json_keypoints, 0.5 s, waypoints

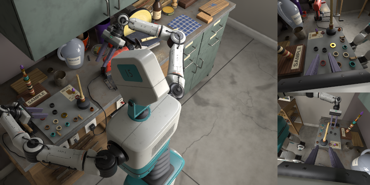R 489 -194 257, 6 66 -75, 100 -8 0, 44. L 605 170 69, -7 -71 -70, -100 10 0, 37. Base. Camera -377 598 1436, 38 -50 -78, -78 -63 2
{"right": {"points": [481.8, -273.8, 346.1, 456.6, -191.5, 256.6, 520.5, -196.7, 256.8]}, "left": {"points": [613.2, 254.4, 153.1, 576.6, 172.4, 68.6, 633.5, 166.8, 68.7]}, "base": [0.0, 0.0, 0.000]}

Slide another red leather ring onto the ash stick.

{"right": {"points": [481.9, -274.1, 346.0, 456.6, -191.7, 256.6, 520.4, -196.9, 256.7]}, "left": {"points": [625.1, 274.3, 148.8, 588.8, 192.8, 63.6, 645.7, 187.4, 63.7]}, "base": [0.0, -0.1, 0.000]}
